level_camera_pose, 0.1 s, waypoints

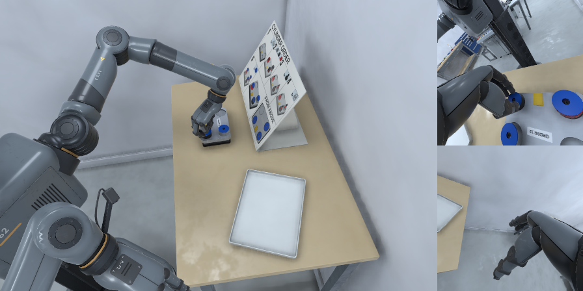R -169 606 158, 0 100 0, 89 0 -45, 96, tips 17 -13 122, 29 106 123, 6 107 125, -18 107 121. L -126 848 758, 1 100 0, 77 -1 64, 21, tips 19 -27 123, 25 -63 124, 6 -66 124, -14 -43 57. Base. Camera 915, -7 78 62, 100 9 0
R458651289500600500589500455096t500500500i500500500m500500500r500500500 L468712440501600500577499564021t500500500i500500500m500500500r500500500 B500500500

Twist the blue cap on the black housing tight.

R459651290500600500589500455096 L469715440501600500577500564006t498493499i500503500m500503499
